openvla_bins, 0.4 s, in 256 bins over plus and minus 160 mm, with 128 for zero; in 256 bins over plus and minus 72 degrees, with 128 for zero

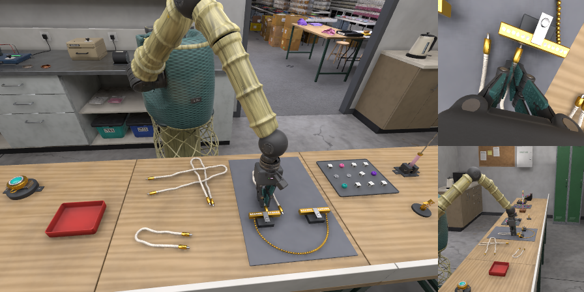R 159 190 739, -2 86 51, -99 5 -12, 7. Base. Camera 625, 2 -79 -61

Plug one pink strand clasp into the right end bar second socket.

127 123 135 128 128 128 1 128 128 128
